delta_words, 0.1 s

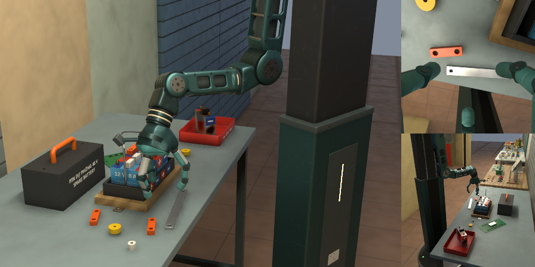R -98 570 1181, 4 100 2, 54 -4 84, 79, tips 0 -48 153, 42 24 152, -42 24 153. Base. Camera 1450, 0 35 94, 100 0 0

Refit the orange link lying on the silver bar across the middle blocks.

R right 1 down 34 near 29 tipnear 1 ccw 3 tipright 3 open 1t500500500i501500500m499500500 B500500500
